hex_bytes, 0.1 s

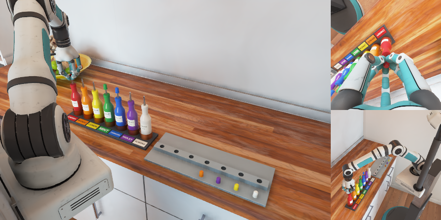R -440 557 1093, 0 100 0, 46 0 89, 9, tips 0 -12 145, 12 -5 145, 7 11 145, -8 9 145, -10 -3 145. Base. Camera 774, -1 57 82, 100 1 0

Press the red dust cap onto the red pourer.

7F67FC7E8800800800FFF800800800800800800800800800800800800800800800800800800
